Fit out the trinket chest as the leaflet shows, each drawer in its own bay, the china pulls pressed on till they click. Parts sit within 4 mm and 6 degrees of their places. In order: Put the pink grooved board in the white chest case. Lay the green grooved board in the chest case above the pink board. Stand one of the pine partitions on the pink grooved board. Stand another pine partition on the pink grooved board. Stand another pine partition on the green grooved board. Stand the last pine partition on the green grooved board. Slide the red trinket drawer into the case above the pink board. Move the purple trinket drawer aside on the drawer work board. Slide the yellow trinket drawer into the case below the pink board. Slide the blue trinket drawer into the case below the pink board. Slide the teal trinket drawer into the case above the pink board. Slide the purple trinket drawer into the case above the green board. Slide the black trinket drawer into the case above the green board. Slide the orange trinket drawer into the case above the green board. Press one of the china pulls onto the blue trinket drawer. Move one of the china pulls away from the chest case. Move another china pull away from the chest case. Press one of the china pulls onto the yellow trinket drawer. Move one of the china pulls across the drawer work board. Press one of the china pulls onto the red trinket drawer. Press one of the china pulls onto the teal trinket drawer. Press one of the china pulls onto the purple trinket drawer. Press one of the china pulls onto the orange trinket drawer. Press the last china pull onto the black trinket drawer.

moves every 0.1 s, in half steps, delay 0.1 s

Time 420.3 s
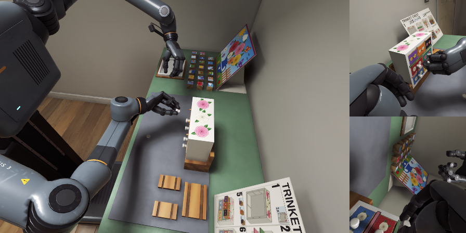C550 R509635370595526482519498598006t516534623i524558625m506557625r486543556e450597270 L501623418472591469427500568025t517474623i525433625m506433624r487460566e419544468

R521494499490496457500t504526489i499484493m500488493e503504517
R525498499493496469500t504524490i499485494m500489494
R527500498496498482500
R526500496498500492500
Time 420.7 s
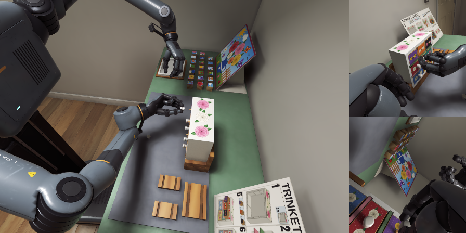C550 R514633370599501484516500599007t516534623i524558625m506557625r486543556e450597273 L501623418472591469427500568025t517474623i525433625m506433624r487460566e419545468

R515498498
R504500500
hold
hold
R503498498501494502500
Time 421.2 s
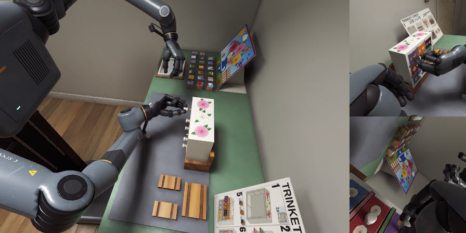C550 R516633370599500483517500599007t516534623i524558625m506557625r486543556e451597273 L501623418472591469427500568025t517474623i525433625m506433624r487460566e419545468

R505498497502488503500
R507498496500492504500
R505500497
R506500499
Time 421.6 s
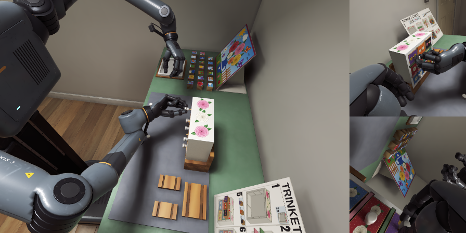C550 R517633369599502489511500599007t516534623i524558625m506557625r486543556e451595271 L501623418472591469427500568025t517474623i525433625m506433624r487460566e419545468

R506500499
R504498500
R504500500
R503500498
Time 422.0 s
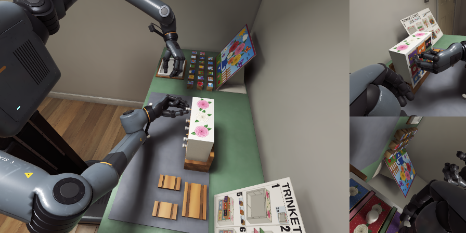C550 R519633369599502489511500599007t516534623i524558625m506557625r486543556e452595271 L501623418472591469427500568025t517474623i525433625m506433624r487460566e419545468

hold
hold
hold
R504500500
R511500498
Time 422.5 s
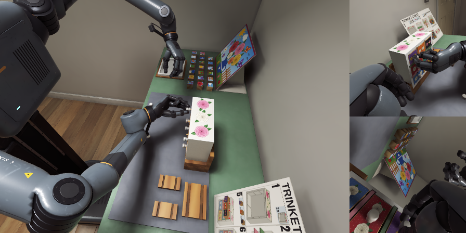C550 R519633369599502489511500599007t516534623i524558625m506557625r486543556e452595271 L501623418472591469427500568025t517474623i525433625m506433624r487460566e419545468

R513500499
R515500498t505527489i499484493
R518500496t505530487i499482492m500487493
R523500495t506533485i498481492m500486493
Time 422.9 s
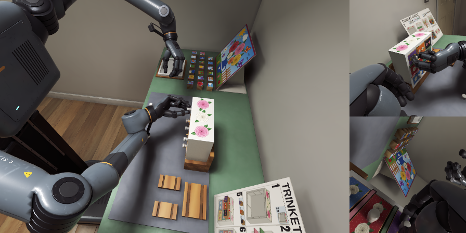C550 R520633369599502489511500599007t516533623i524558625m506556624r486543556e452595271 L500623418472591469427501568025t517474623i525433625m506433624r487460566e419545468

Rt506535483i498480491m500485492
R523500495t506535484
hold
R520500495
R514500496
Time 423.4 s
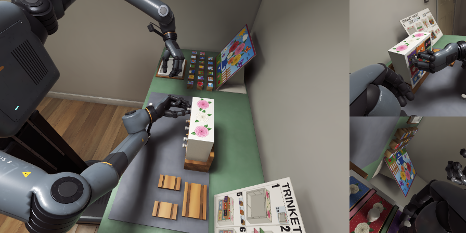C550 R520633369599502489511500599007t516534623i524558625m506556624r486543556e452595271 L500623418472591469427501568025t517474623i525433625m506433624r487460566e419545468

R508500498e503494501
R499500498e503496501
R494500499
R491500501
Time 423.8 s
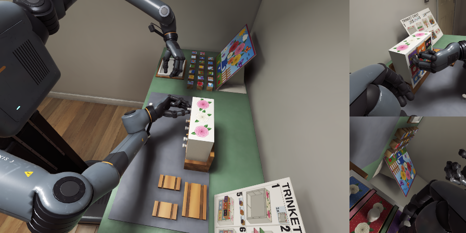C550 R520633369599502489511500599006t516534623i524558625m506556624r486543556e452594271 L501624418472591469427500568025t517474623i525433625m506433624r487460566e420545468

R491500501
R494500501
hold
hold
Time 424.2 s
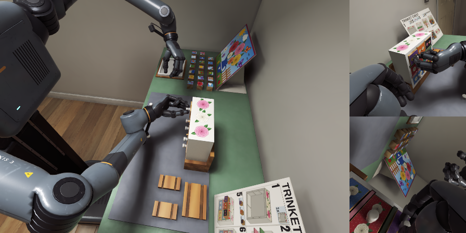C550 R519633369599502489511500599006t516534623i524558625m506556624r486543556e452595271 L501623418472591469427500568025t517474623i525433625m506433624r487460566e420545468

hold
R503500498
R508500498t505531486i498481492m500487494
R509500499t504527489i499484493m500489495
R507500500t504524490m500490495
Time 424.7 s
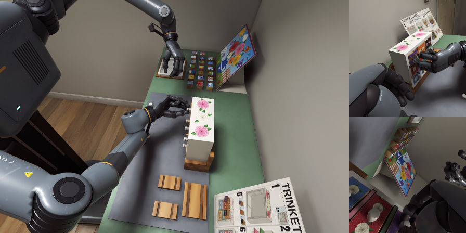C550 R520633369599502489511500599007t516534623i524558625m506557625r486543556e452594271 L501623418472591469427500568025t517474623i525433625m506433624r487460566e419545468

hold
Rt505526489m500489494
R502500499t504525490i499484494m500490495
Ri499485494
Rt503520492i499488495m500492496
Rt501507498i500496498m500497499
Rt500499500i500501500m500501500
Rt500499500i500501500m500501500
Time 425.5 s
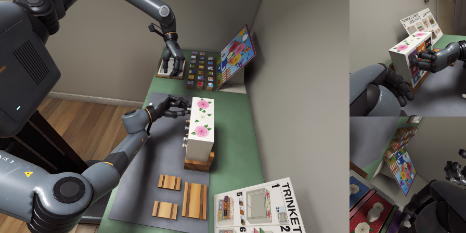C550 R520633369599502489511500599010t516532623i525559625m506557625r486543556e452594271 L501623418472591469427500568025t517474623i525433625m506433624r487460566e419545468

Rt500499500i500501500m500502500
Rt500498500i500502500m500502500
Rt500495500i501506500m500507500r500499502
Rt501493500i501509500m500510500r500499505
Rt501496500i501506500r500497506
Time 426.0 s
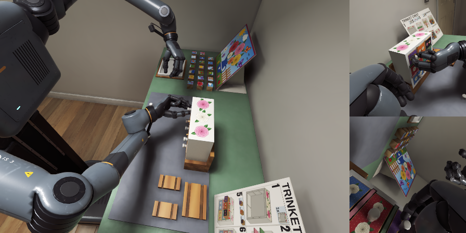C550 R520633369599502489511500599019t516528623i525564625m506563625r487542557e452594271 L501623418472591469427500568025t517474623i525433625m506433624r487460566e419545468

Rt500499500i500502500m500503500r500498506
Rt500501500r500499505
Rm500499500r500500504
hold
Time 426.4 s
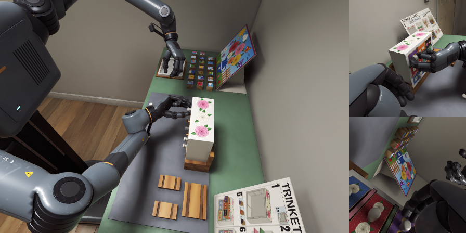C550 R520633369599502489511500599025t517526623i525568625m506568625r487540565e452594271 L501623418472591469427500568025t517474623i525433625m506433624r487460566e420545468

hold
R480498503501500502500t500497500i500502500m500503500
R458494505502500503500
R437486504504502514500t500498500m500502500e492502484
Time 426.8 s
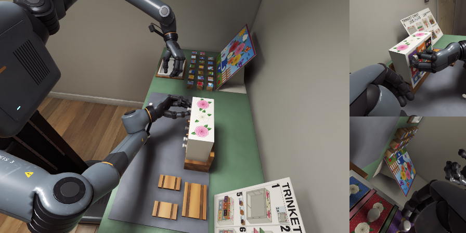C550 R517633369599503489511499599027t517525623i525569625m506569625r487540566e451595270 L501623418472591469427500568025t517474623i525433625m506433624r487460566e419545468

R419478503504504526500e492500479
R411476501507504538500e490502476
R412476498511506548500e490502476
R418484497512506554500e491502482
